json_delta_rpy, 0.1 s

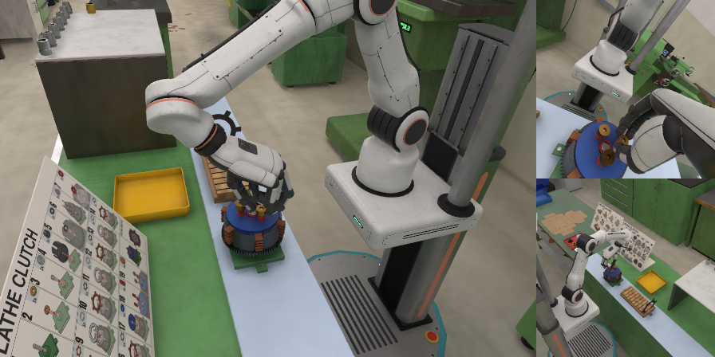R 456 112 976, -8 -1 -100, -98 19 8, 15, tips 25 51 175, 35 84 177, 9 90 179, -14 58 84, -31 58 77. Base. Camera 643 705 1498, -26 -77 -59, -95 30 4

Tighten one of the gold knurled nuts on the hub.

{"arm": {"position": {"x": -0.1, "y": -0.3, "z": 5.1}, "rotation": {"roll": -0.2, "pitch": 0.0, "yaw": 11.6}, "grip": 0.12, "thumb": {"thumb_x": -0.1, "thumb_y": -1.7, "thumb_z": 0.0}, "index": {"index_x": -0.2, "index_y": 1.0, "index_z": -0.1}, "middle": {"middle_x": 0.2, "middle_y": 1.2, "middle_z": -0.2}}}
